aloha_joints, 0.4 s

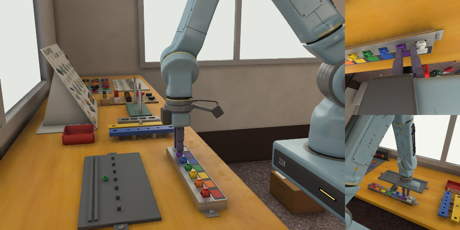R joints 18 32 8 128 -17 24 -7, 445 -79 45, 0 0 -100, 0 -100 0, 15. Torso joints 451. Base. Camera 626 693 321, -20 -95 -24, -98 21 -1
[0.312, 0.558, 0.133, 2.237, -0.295, 0.414, -0.121, 0.21, 0.451, 0.000, 0.000, 0.000]

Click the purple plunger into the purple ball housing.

[0.300, 0.544, 0.136, 2.240, -0.292, 0.428, -0.117, 0.21, 0.450, 0.000, 0.000, 0.000]
